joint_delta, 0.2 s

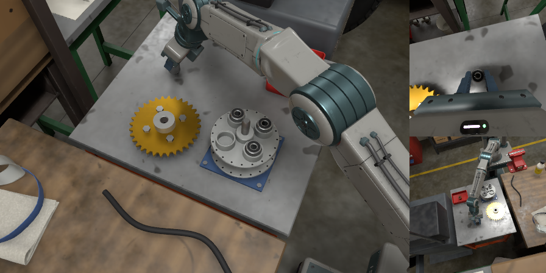R joints 24 60 -9 47 22 50 -30, 773 -336 1, 45 -5 -89, -13 -99 -1, 30. Torso joints 435. Camera 383 213 702, 26 -46 -85, -90 -44 -4

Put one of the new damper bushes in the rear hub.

R488442488587527480456470
